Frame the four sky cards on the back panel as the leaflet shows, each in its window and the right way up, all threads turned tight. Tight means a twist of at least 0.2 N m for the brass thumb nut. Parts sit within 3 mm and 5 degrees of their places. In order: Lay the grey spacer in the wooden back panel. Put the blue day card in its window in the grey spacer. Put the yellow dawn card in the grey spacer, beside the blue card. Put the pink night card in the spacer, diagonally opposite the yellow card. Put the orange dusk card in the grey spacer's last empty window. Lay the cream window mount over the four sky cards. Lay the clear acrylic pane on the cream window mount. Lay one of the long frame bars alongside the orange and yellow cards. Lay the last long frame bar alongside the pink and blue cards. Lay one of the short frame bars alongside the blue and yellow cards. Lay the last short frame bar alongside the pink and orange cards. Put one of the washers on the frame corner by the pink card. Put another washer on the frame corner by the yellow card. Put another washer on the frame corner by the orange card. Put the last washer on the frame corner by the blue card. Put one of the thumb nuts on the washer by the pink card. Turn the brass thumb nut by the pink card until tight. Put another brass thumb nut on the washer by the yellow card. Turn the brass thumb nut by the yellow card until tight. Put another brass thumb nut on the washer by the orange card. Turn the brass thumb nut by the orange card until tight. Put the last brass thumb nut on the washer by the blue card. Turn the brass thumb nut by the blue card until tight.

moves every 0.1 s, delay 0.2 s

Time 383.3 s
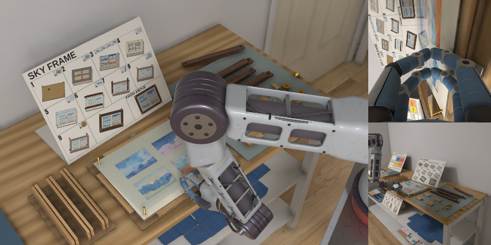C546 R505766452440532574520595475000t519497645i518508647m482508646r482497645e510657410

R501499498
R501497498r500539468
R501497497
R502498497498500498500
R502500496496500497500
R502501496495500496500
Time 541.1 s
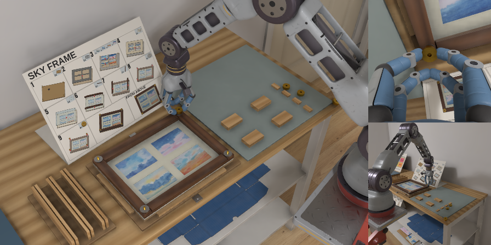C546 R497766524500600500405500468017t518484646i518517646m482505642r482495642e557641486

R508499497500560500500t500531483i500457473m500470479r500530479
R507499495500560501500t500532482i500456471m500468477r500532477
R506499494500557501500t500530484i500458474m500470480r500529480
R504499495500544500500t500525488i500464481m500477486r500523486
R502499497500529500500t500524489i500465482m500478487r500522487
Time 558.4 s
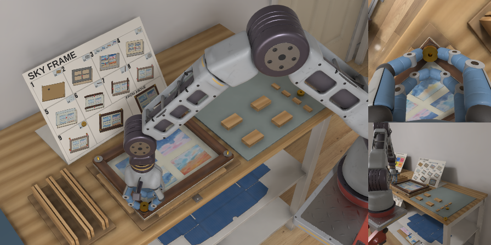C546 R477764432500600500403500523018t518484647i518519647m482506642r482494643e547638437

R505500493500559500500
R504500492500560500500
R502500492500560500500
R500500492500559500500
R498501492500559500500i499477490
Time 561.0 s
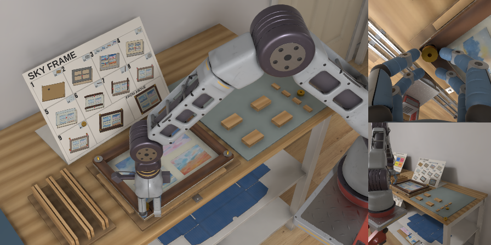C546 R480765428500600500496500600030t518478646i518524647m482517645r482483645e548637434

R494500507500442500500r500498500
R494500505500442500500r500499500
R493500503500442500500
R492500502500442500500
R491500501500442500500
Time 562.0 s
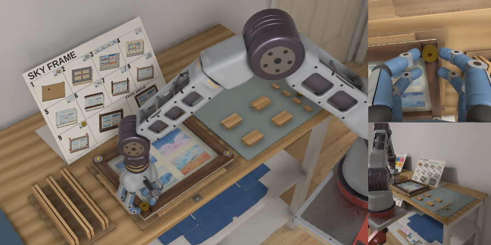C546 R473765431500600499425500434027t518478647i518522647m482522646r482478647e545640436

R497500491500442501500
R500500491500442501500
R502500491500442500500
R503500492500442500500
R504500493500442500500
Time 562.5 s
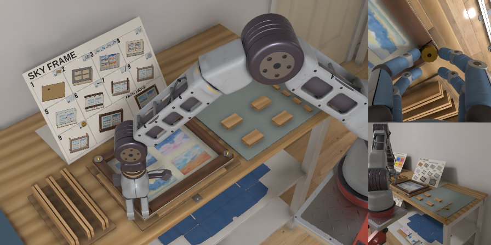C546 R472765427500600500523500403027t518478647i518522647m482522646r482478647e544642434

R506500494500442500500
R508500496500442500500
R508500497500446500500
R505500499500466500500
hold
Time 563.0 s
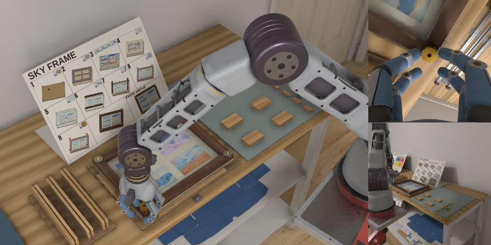C546 R475765424500600500596500473027t518478647i518522647m482522646r482478647e545640432

R500500500500498500500
hold
R500500500
Rt500502500i500498500m500499500r500502500
R500500500500501500500t500506500i500495500m500495500r500505500
R500500500500503500500r500505500
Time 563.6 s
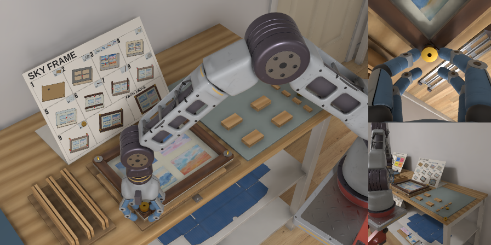C546 R475765423500600500600500493027t518479647i518522647m482522646r482478647e546640432

R499500500500510500500t500501500i500495500m500495500r500505500
R498500501500518500500t500504498i500496499m500498499r500503499
R495501502500535500500t500509497i500491497m500493497r500507497
R493501503500551500500t500513495i500486494m500488495r500512495
R493500505500558500500i500485494
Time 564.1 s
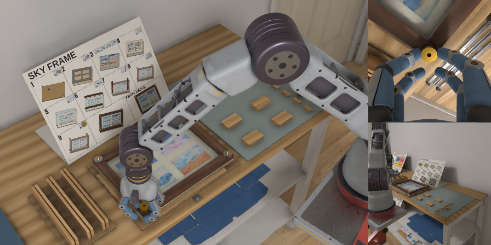C546 R475765424500600500596500473022t518481647i518519647m482516646r482485646e546640432

R494500506500560500500
R496500508500560500500
R497500508500560500500
R499500509500560500500
R501500509500560500500
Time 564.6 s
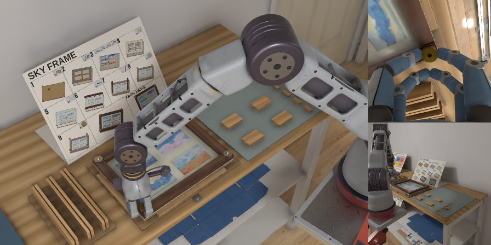C546 R472765427500600500522500402020t518482647i518518647m482507642r482494643e544642434

R503500508500560500500
R505500507500560500500
R506500506500560500500
R507500504500560500500
R508500503500560500500
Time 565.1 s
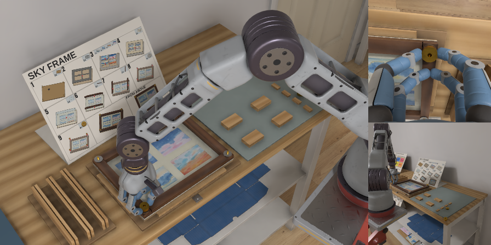C546 R473765431500600500422500437020t518482647i518518646m482507642r482494643e545641436

R509500501500560500500
R508500499500560500500
R508500497500560500500
R507500495500560500500
R506500494500560500500
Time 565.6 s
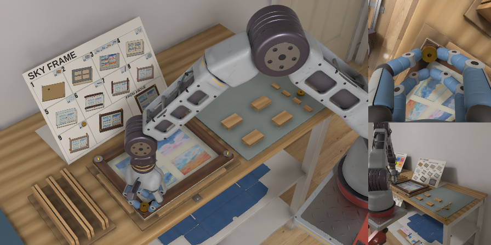C546 R478765432500600500409500542020t518482647i518518646m482507642r482494643e547638437

R504500493500560500500
R503500492500560500500
R501499492500560500500
R499500492500560500500
R497500492500560500500
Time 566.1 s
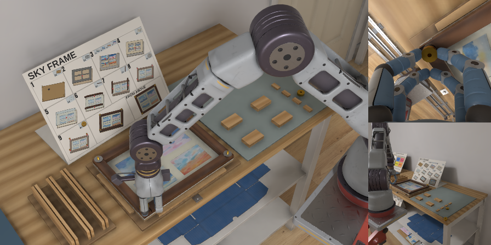C546 R480765428500600500496500600020t518482647i518518646m482507642r482494643e548637435

R495500493500560500500
R494500494500560500500
R494500495500556500500
R496500498500535500500
R499500500500513500500
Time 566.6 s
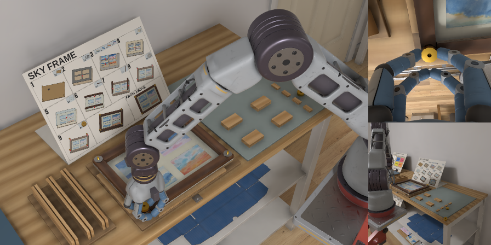C546 R478765424500600500582500557020t518482647i518518646m482507642r482494643e547638432

R500500500
hold
Rt501509497i499489496m500498499r500502499
R501499500500499500500t500503499i500496499m500499500r500501500
R501499500500496500500t500499500i500501500m500501500r500499500
R503500501500481500500
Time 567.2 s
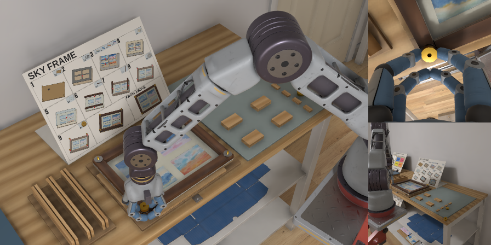C546 R477765423500600500596500529020t518482647i518518646m482507642r482494643e547639432

R505500503500465500500i500501500m500501500r500499500
R505500505500453500500t500499500i500501500m500501500r500499500
R505500506500446500500t500497500i500503500m500503500r500497500
R505500507500443500500t500496500i500503500m500503500r500497500
R503500508501442500500
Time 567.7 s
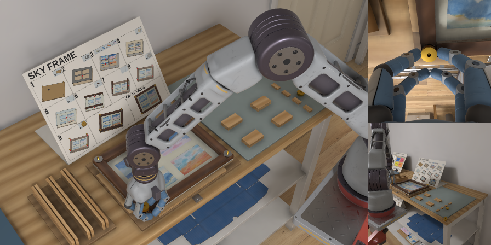C546 R479765425500600500573500569024t518480647i518520647m482508643r482492643e548638433

R500500508500442500500t500500499i500500499m500507502r500493502
R499500508500442500500t500502500i500499500m500508503r500491503
R497500509500442500500m500508503r500491503
R496500508500442500500m500505502
R494500506500442500500m500503501r500497501
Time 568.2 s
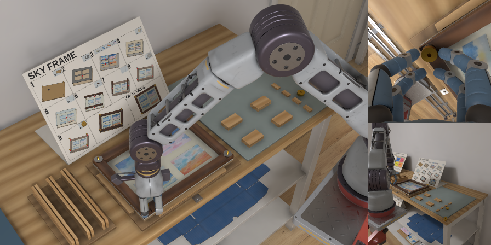C546 R480765428500600500485500599029t518477647i518522646m482514644r482487644e548637435

R493500504500442500500m500502501
R492500503500442500500r500499500
R492500502500442500500m500501500r500499500
R492500500500442500500
R492500498500442500500
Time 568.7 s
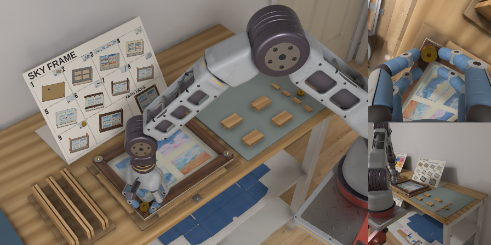C546 R477765432500600500403500524027t518478647i518521647m482521647r482479646e547638437

R492500496500442500500
R493500495501442500500
R494500494500442500500
R496500492500442500500
R498500491500442500500
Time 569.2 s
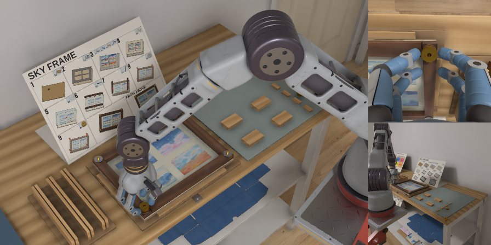C546 R473765431500600500425500434027t518478647i518521647m482521646r482479646e545641436

R500500491500442500500
R502500492500442500500
R503500492500442500500
R505499493500442500500
R506500494500442500500
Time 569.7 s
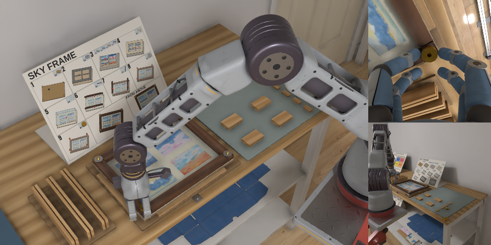C546 R472765427500600500523500403027t518478647i518521647m482521646r482479646e544642434

R507500496500442500500
R508501497500446500500
R505500499500466500500
hold
R500500500500498500500
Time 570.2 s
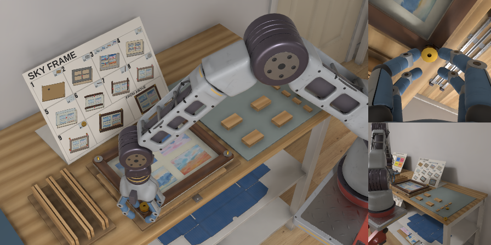C546 R475765423500600500598500482027t518478647i518521647m482521646r482479646e546640432

hold
hold
R500500500500501500500t500503500i500498500m500499500r500501500
R500500501500503500500t500506500i500495500m500495500r500504500
R499500501500510500500t500506500i500495500
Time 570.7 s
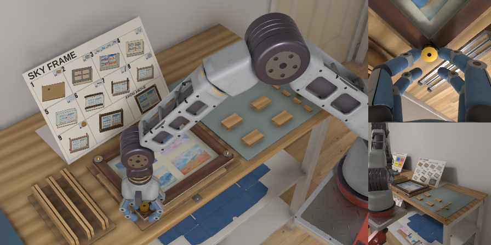C546 R476765423500600500600500493027t518478647i518521647m482521646r482479646e546640432

R497500501500519500500t500501499i500495500m500495500r500504500
R495500502500535500500t500503499i500498499m500499500r500501500
R493500503500550500500t500507497i500493497m500495498r500505498
R493500505500558500500t500512496i500487495m500490496r500510496
R494500506500560500500t501513495i500484494m500487495r500513495
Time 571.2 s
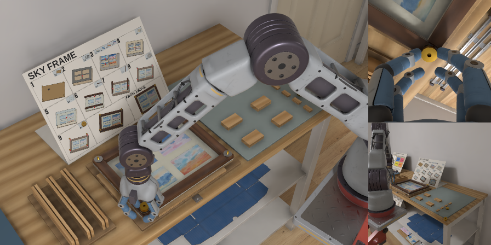C546 R474765424500600500593500464021t518481647i518519647m482516646r482483646e545640432

R496500507500560500500i500484494
R497500508500560500500m500496498r500504498
R499500509500560500500
R501500509500560501500
R503500508500560501500
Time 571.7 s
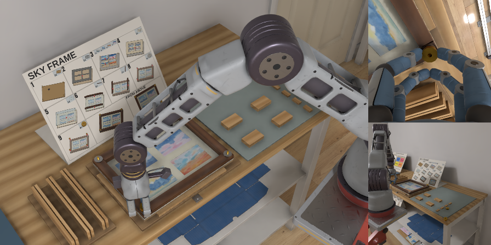C546 R472765427501600500511500401019t519483647i518518647m482506642r482493642e544642434

R505500507500560500500
R506500506500560500500
R507500504500560500500
R508500503500560500500
R508500501500560500500
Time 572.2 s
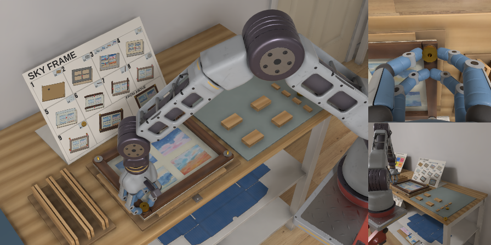C546 R474765431500600500416500446019t519483647i518518647m482506642r482493642e545640436

R508500499500560500500
R508500497500560500500
R507500496500560501500
R506500494500560501500
R505500493500560500500
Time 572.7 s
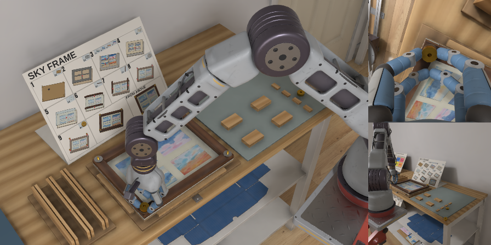C546 R478765431500600500414500551019t519483647i518518646m482506642r482493642e547638436

R503500492500560500500
R501500492500560500500t499512496i501484494
R499500492500560500500i501484494
R497500492500560500500i501485494
R496500492500560500500i501485494
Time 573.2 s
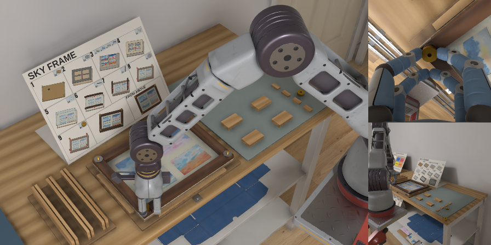C546 R480765427500600500507500600019t519483647i518518646m482506642r482493642e548637434

R494500494500560500500i501485494
R494500495500556500500i501485494
R496500497500535500500i501485494
R499500499500513500500i501485494
Ri501485494
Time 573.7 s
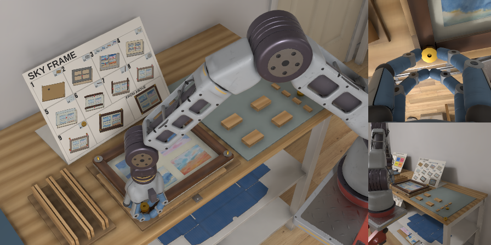C546 R478765424500600500587500549019t518483647i518517646m482506642r482493642e547639432

Ri501485494
Rt500509497i501488496r500502500
R501500500500499500500t500503499i500496499m500499500r500501500
R501500500500495500500t500499500i500501500m500501500r500499500
R503500501500481500500
R505500503500465500500t500499500i500501500m500501500r500499500
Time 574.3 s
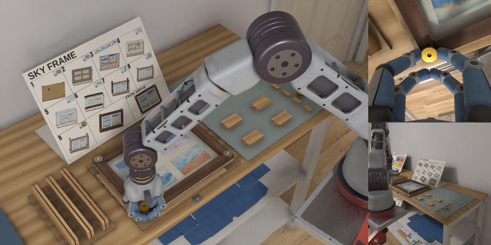C546 R477765424500600500596500530020t518482647i518518647m482506642r482493643e547639432

R506500505500453500500m500501500r500499500
R505500506500446500500t500497500i500503500m500503500r500497500
R504500507500443500500t500497499i500504499m500504500r500496500
R503500508500442500500i500502499
R501500508500442500500t500500499m500507502r500494502
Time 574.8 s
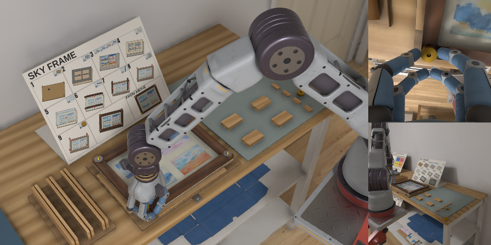C546 R479765425500600500557500582025t518479647i518520647m482508643r482491642e548637433

R499500508500442500500t500501500i500499500m500508503r500493503
R497500508500442500500m500508503r500493503
R496499508500442500500m500506502r500495502
R494500506501442500500r500496501
R493500505501442500500
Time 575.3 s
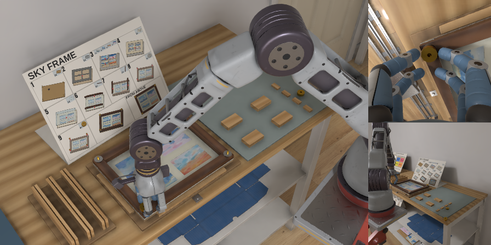C546 R480765429500600500465500594028t518478646i518522646m482517645r482483645e548637435

R492500503500442500500
R492500502500442500500
R492501500500442500500
R492500498500442500500
R492500496500442500500
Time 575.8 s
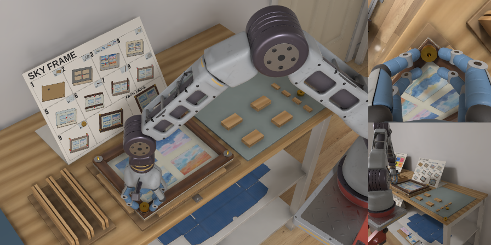C546 R476765432500600500401500514027t518478647i518521646m482521646r482479646e546639437

R493500495500442500500
R494500494500442500500
R496500492501442500500
R498500491501442500500
R500500491500442500500
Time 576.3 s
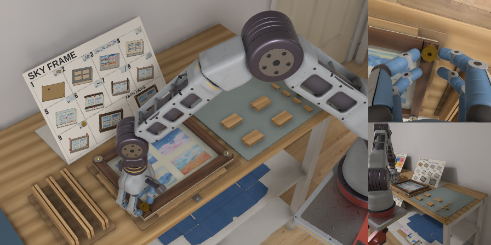C546 R472765430500600499450499413027t518478647i518521646m482521646r482479646e544641436

R501500492500442500500
R503500492500442500500
R505499493500442500500
R506500494500442500500
R507500496500442500500
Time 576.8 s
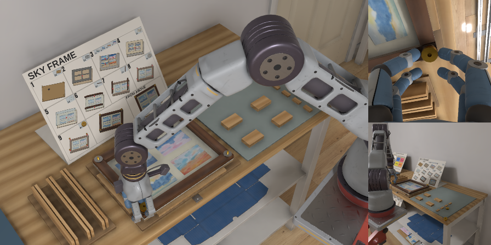C546 R472765426500600500543500410027t518478647i518521646m482521646r482479646e544642433

R508500497500446500500
R505500498500466500500
hold
R500500501500498500500
hold
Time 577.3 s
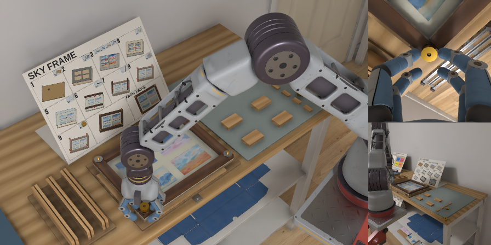C546 R475765423500600500599500489027t518478647i518521646m482521646r482479646e546640432

hold
R500500500500502500500t500502500m500499501r500501501
R500500500500504500500t500505500i500496501m500496501r500504501
R499500500500509500500
R497500500500518500500t501500500i500496500m500494500r500506500
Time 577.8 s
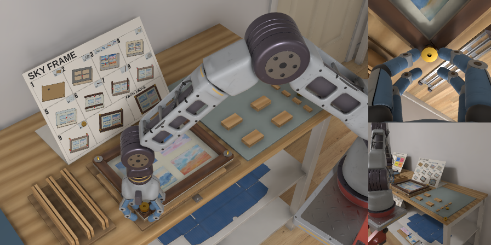C546 R475765423500600500600500492027t518479647i518521646m482521646r482478646e546640432

R495500502500535500500t500503499i500497499m500496499r500504499
R493501504500550500500t500507497i500491496m500492496r500508496
R493501505500558500500t500511496i500486494m500488494r500512494
R494500506500560500500i500485494m500489495r500511495
R496500507500560500500t500510497
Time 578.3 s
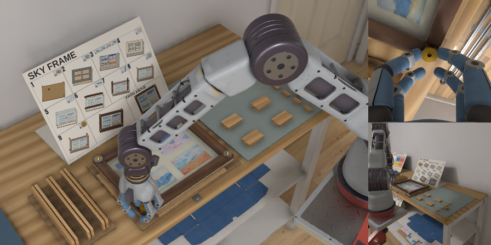C546 R474765424500600500589500455021t518481647i518519647m482515646r482485646e545641432

R497500508500560500500m500496499r500504499
R499499509500560500500
R501500509500560500500
R503500508500560500500
R504500507500560500500
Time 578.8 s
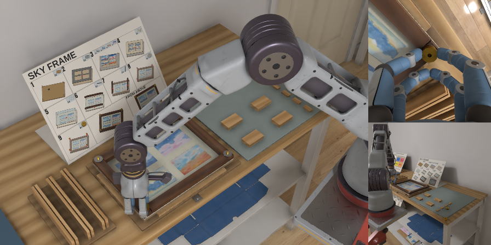C546 R472765428500600500500500400019t518483646i518518646m482506643r482493643e544642435

R506500506500560501500
R507500505500560501500
R508500503500560500500
R509500501500560500500
R509500499500560500500
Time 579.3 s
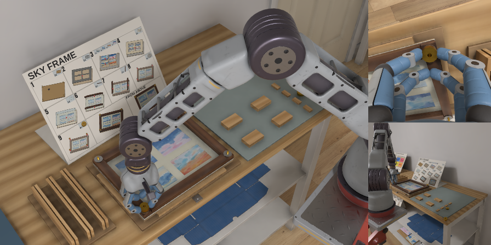C546 R474765432500600500406500466019t518483646i518518646m482506643r482493643e545640436

R508500498500559500500
R507500496500559500500
R506500494500560501500
R505500493500560501500
R504500492500560500500
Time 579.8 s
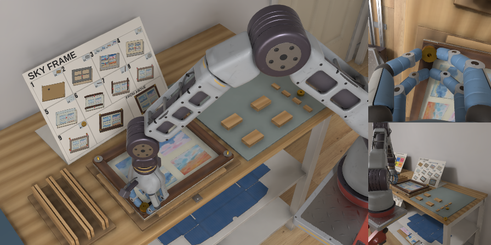C546 R479765431500600500427500568019t518482647i518518646m482506643r482493643e547638436

R501500492500560500500
R499500492500560500500
R498500492500560500500
R496500492500560500500
R494500494500560500500t500511495i499487495
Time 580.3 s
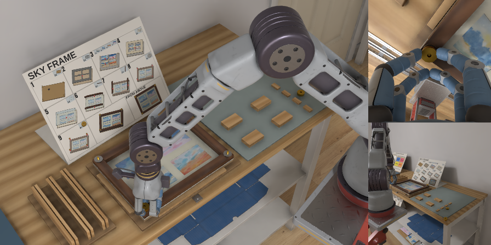C546 R480765427500600500518500598019t518482647i518517646m482506643r482493643e548637434

R494500495500556500500
R496500497500536500500
Rt501509497i499489497m500498500r500502500
R500499500500502500500t501510497i499487496m500497499r500503499
Rt500511496i499486495m500496498r500504498
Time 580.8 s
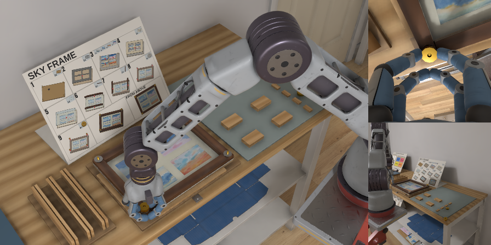C546 R477765424500600500594500534019t518483646i518518646m482506643r482493643e547639432

Rt500508497i499490496m500497498r500503498
R501500500500499500500t500503499i500496499m500499500r500501500
R501500500500496500500t500499500i500501500m500501501r500499501
R503500501500481500500
R505500503500465500500t500499500i500501500m500501500r500499500
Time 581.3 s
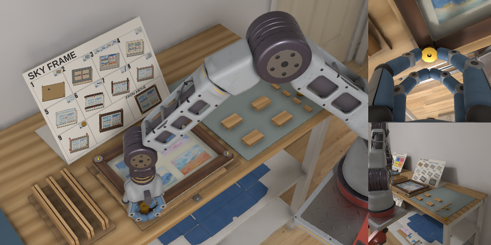C546 R477765424500600500595500530020t519482646i518518646m482506643r482493643e547639432

R506500505500453500500i500501500m500502500r500498500
R505500506500446500500t500497500i500503500m500503500r500497500
R504500507500443500500t500497499m500503500r500497500
R503500508500442500500i500501500
R501500508500442500500t499500500m500508502r500493502
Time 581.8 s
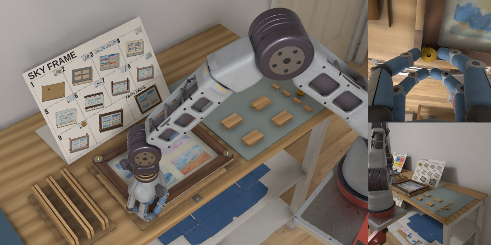C546 R479765425500600500557500582025t519479647i518520647m482509644r482491644e548637433

R499500508500442500500t500501500m500509502r500491502
R497500508500442500500m500509502r500492502
R496500508501442500500t500501500r500495501
R494500506501442500500m500503501r500497501
R493500505500442500500
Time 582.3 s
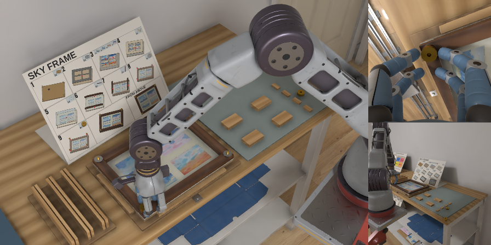C546 R480765430500600500455500589028t519478646i518522647m482518646r482482646e548637435

R492500503500442500500
R492500502500442500500m500501500
R492500500500442500500
R492500498500442500500
R492500496500442500500
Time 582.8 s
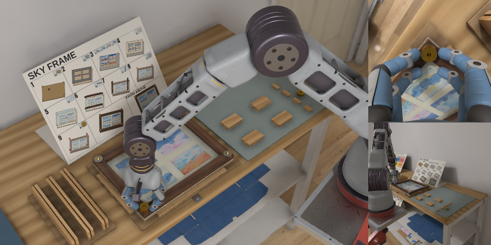C546 R476765432500600500400500503027t518479646i518522647m482521647r482479646e546639437

R493501495500442500500
R494500493500442500500
R496500492501442500500
R498500492501442500500
R500500491500442500500
